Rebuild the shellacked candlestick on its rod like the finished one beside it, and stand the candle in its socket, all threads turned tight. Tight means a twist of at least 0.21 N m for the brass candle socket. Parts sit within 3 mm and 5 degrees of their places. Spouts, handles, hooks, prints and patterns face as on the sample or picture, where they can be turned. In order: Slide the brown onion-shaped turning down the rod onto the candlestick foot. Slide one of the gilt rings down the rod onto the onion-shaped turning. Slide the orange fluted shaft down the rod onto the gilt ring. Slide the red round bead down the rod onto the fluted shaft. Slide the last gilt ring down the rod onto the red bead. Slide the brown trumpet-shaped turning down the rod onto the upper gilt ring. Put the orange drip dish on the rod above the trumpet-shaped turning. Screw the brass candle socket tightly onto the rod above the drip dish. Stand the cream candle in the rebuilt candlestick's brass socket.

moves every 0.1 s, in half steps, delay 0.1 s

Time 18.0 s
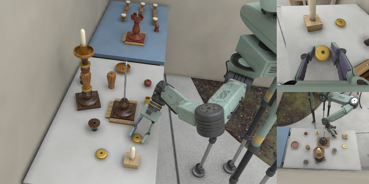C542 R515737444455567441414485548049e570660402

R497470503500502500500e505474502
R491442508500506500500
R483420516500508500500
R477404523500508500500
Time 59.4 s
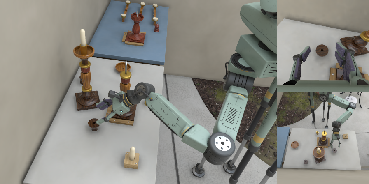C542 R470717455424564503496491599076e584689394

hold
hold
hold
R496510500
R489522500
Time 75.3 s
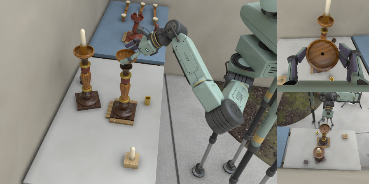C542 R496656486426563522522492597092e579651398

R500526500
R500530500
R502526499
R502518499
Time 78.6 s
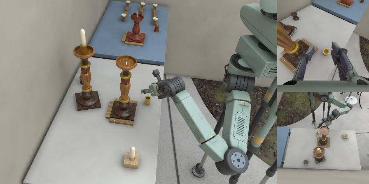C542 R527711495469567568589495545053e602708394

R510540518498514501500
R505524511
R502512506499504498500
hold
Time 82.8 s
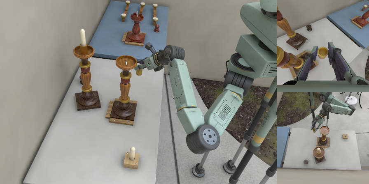C542 R513684511447567552566495575031e569683402

R484394494500466500500
R484394483501464502500
R482398473501464502500
R478406457500464500500
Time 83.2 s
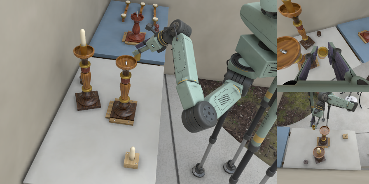C542 R509662510435567536544495589031e563660408

R471418443500464500500e515436509
R465442428501464502500e521460498
R461468419501466502500e523482488
R465498428500474500500e523496484
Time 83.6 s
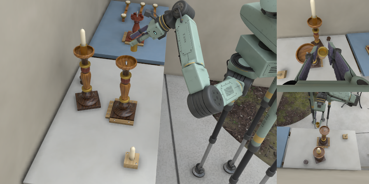C542 R503645499428567518520495598031e566646410

R469518443500480500500e517508484
R482526468498488501500
R492522486498494501500
R498512496
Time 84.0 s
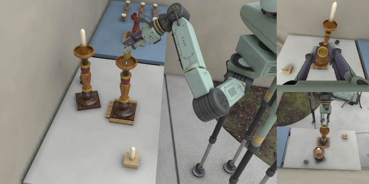C542 R497647487426567507505495600031e569647406

hold
hold
hold
R501506502
R500514500
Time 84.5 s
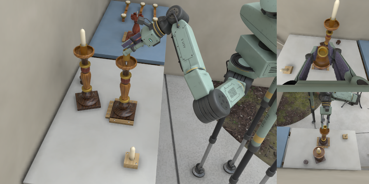C542 R497648486426567506504495600031e569648406

R500518500
R500518500
R502516499
R502514499
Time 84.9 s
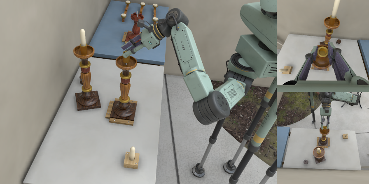C542 R497652486426567506504495600031e570649405

R500510500
hold
hold
R501502502500500500524
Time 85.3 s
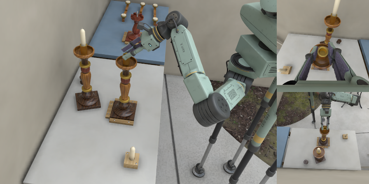C542 R497654486426567506504495600031e570650405

hold
hold
hold
R499498498
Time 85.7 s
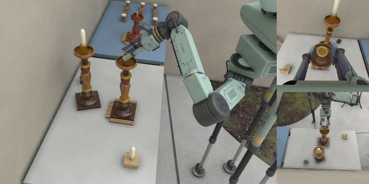C542 R497654486426567506504495600048e570651405

hold
hold
hold
R500500500500498496500
R500502500500496489500
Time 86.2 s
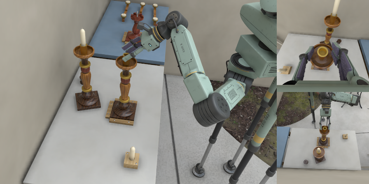C542 R497654486426567506504495600055e570651405

R498502501500496478500
R498502501501494471500
R500502500501492467500
R500502500501492462500
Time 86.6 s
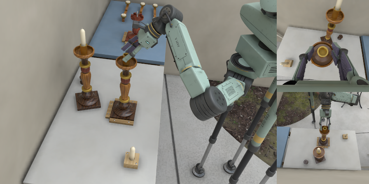C542 R497654486438578504499494600055e567647408

R498502501501492461500
R498502501499492461500
R500502500499492461500
R500502500499492461500e484462539
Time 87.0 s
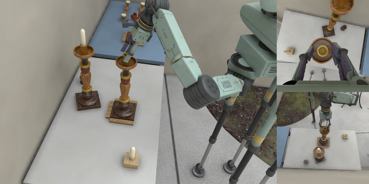C542 R497654486462592501492495600055e561641416

R498500501501492462500
R500500500500492465500
R500502500500492470500
R500500500500494474500
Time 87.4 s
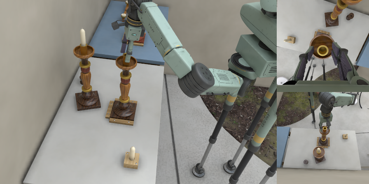C542 R497655486488599500485498599055e557636424

R500500500499496483500
R500500500500496489488
R500500500500486496500
R500500500499472498500
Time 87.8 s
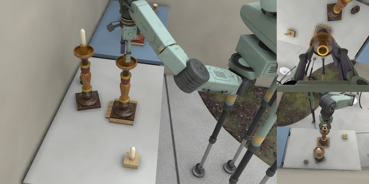C542 R497655486500600500481500598053e553635429

R500500500500440500500
R500500500500410500500
R500500500500398500500
R500500500500394500500
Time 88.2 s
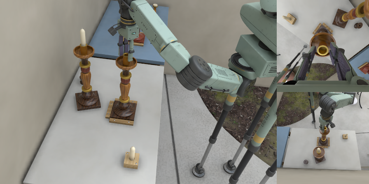C542 R497655486500600500437500578043e555632429

R500500500500392500500
R500500500500390500500
R500500500500392500500e512482503
R500500500500398500500e504496500
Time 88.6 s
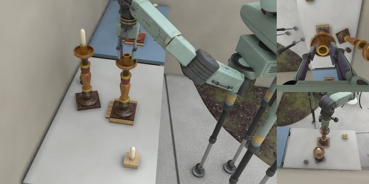C542 R497655486500600500401500511043e559625430

R499500498500414500500
R500498500500434500500
R500498500500462500500
hold
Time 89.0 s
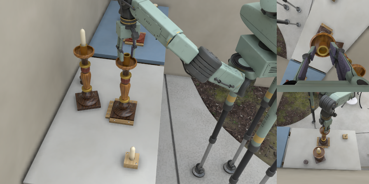C542 R497655486500600500410500456043e561623430

hold
hold
R500500500500512500480
R500500500500530500500
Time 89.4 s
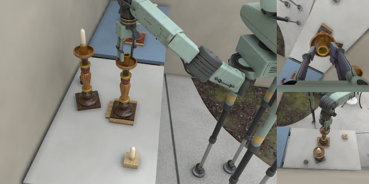C542 R497655486501600500411500455043e561623431

R500502500500560500500
R501502502500590500500
R500500500500604500500e478534494
R500500500500610500500
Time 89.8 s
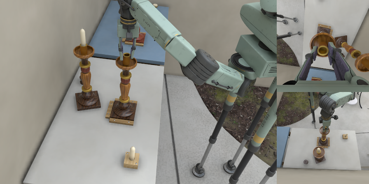C542 R497655486500600500400500502031e559626430

R500500500500610500491
R500500500500608500500
R500500500500608500500
R500500500500610500500
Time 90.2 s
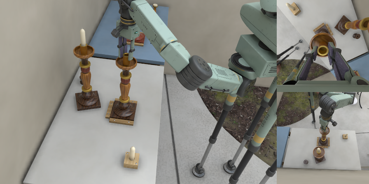C542 R497655486500600499431500572031e555632429

R500500500500610500500e496510500
R500500500500610500500e500500500
R500500500500606500500e502498499
R500500500500608500500e500500500
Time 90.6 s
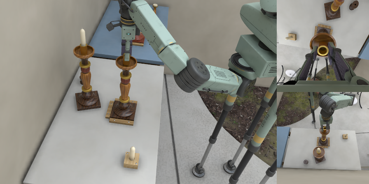C542 R497655486500600500503500600031e554635429

R501500502500608500500e500500500
R501500502500608500500e500500500
R500500500500610500500e500500500
R500500500500610500500e500502500
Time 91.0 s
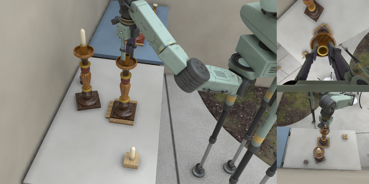C542 R497655486500600500572500569031e554635429

R500500500500610500500e498500501
R501500502500610500500e498500501
R501500502500610500500e500500500
R500500500500610500500e500500500
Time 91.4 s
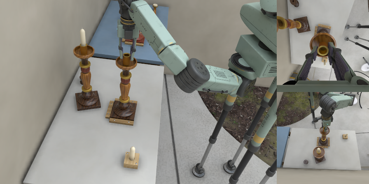C542 R497655486500600500600500498031e554635429

R500500500500610500500e500500500
R500500500500608500500e500500500
R500500500500608500500e500500500
R500500500500608500500e500500500
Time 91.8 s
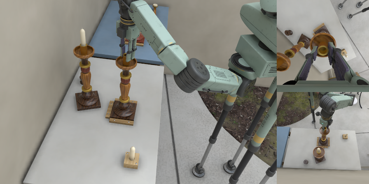C542 R497655486500600500570500428031e554635429

R500500500500610500500e502500499
R500498500500608500500e501498502
R500498500500608500500e499498503
R500498500500604500500e500500500
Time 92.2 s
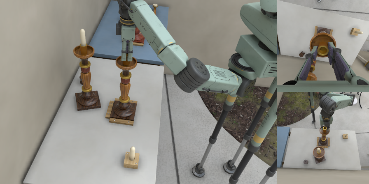C542 R497655486501600500498500400031e554635429

R500498500500586500500e500500500
R500498500500566500500
R500498500501536502500e502498499
hold
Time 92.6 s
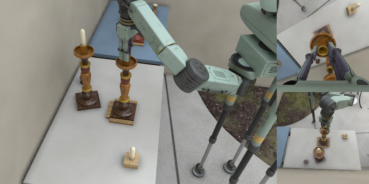C542 R497655486501600500444500417031e553635430

R500498500500502500500
hold
R500498500500498500511
R500500500500488500500
R500500500500472500500
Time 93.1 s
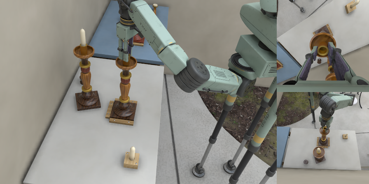C542 R497655486500600500442500418031e554635429

R500500500500440500500
R500500500500410500500
R500500500500394500500
R502500499500392500500
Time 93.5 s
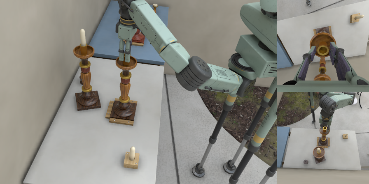C542 R496655486500600500479500402042e555632429

R500500500500392500500
R500500500500390500500
R500500500500392500500e509486501
R500500500500390500500e504494500
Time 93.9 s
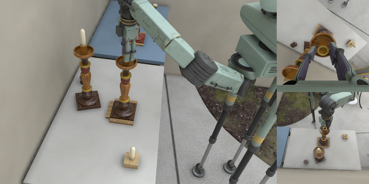C542 R497655486500600500554500416042e559626430

R500500500502390499500e499504498
R500500500500390500500e502500499
R500500500500392500500e499502498
R500500500500390500500e502498499
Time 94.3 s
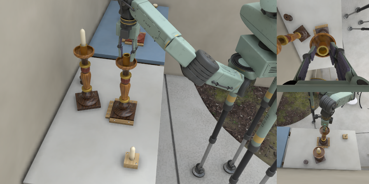C542 R497655486500600500598500479042e559626430

R500500500500392500500e499504498
R500500500500390500500
R500500500500392500500e500500500
R500500500500392500500
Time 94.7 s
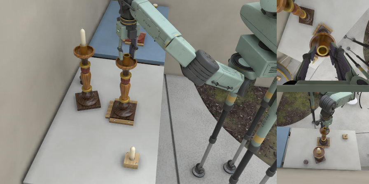C542 R497655486500600500583500555042e560625430

R500500500500392500500e498504501
R500500500500392500500
R500500500500392500500e496506500
R500498500500390500500
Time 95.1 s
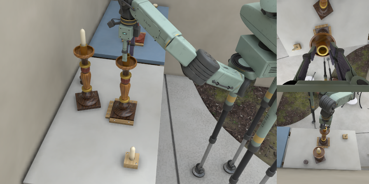C542 R497655486500600500520500598042e560625430

R500500500500390500500e496506500
R502500499500390500500e500500500
R500500500500392500500e494506501
R500500500500392500500
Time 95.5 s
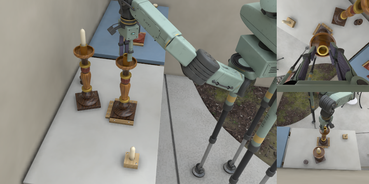C542 R497655486500600500444500583042e560625430

R500500500500390500500e497504499
R499500498500392500500
R500500500500390500500e500502500
R500500500500392500500e502498499
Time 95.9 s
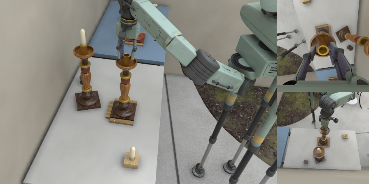C542 R497655486500600500402500520042e560625430

R501500502500410500500
R500500500500432500500
R500500500500462500500
hold
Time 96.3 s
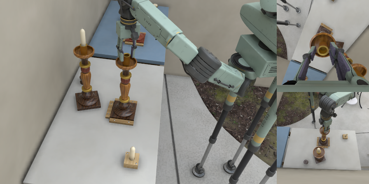C542 R497655486500600500410500457042e561623430

hold
hold
R500500500500512500481
R500500500500528500500
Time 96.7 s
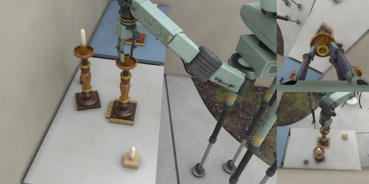C542 R497655486500600500412500452042e561623431

R500500500500560500500
R500500500500590500500e480532493
R500502500500608500500
R500502500500608500500
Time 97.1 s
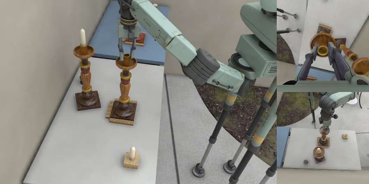C542 R497655486500600500400500491031e559626430

R500502500500610500500
R500502500500610500500
R500502500500608500500
R500502500500610500500
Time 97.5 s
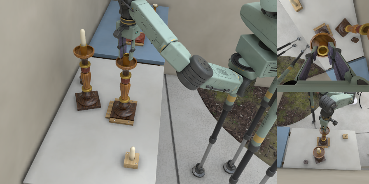C542 R497655486500600500422500563031e555632429

R500502500500608500500e494512501
R500502500500608500500e498502501
R500500500500608500500e500500500
R500500500500608500500e500500500
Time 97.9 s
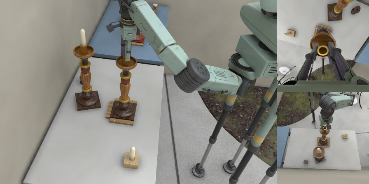C542 R497655486499600500491500600031e554635429

R500500500500608500500e500500500
R500500500500610500500e500500500
R500500500500608500500e500500500
R500500500500608500500e500500500
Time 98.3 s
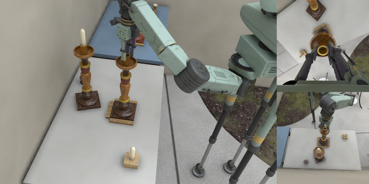C542 R497655486500600500565500576031e554635429

R501500502500608500500e500500500
R500500500500610500500e500500500
R500500500498610501500e500500500
R500500500498608501500e500500500
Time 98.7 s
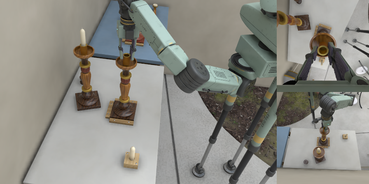C542 R497655486500600501600500509031e554635429

R500500500500610500500e500500500
R500500500500612500500e502500499
R500500500500612500500e502500499
R500500500500610500500e500500500
